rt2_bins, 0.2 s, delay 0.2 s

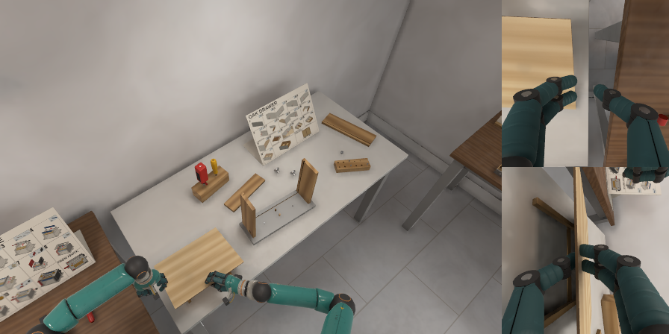R 441 82 93, 41 86 -31, 33 18 93, 0, tips 0 -14 142, 12 -1 143, -12 0 143. L 410 278 166, 0 1 -100, -45 89 1, 21, tips 0 19 145, 12 -18 147, -12 -18 147. Base. Camera 8 -53 1403, 60 -7 -80, -13 -99 -2

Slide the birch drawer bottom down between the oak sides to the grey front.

0 134 131 157 125 134 128 254 128 128 128 128 127 127 128 128 128 123 140 164 128 128 128 214 128 128 128 128 128 128 128 128 128 128 128 128
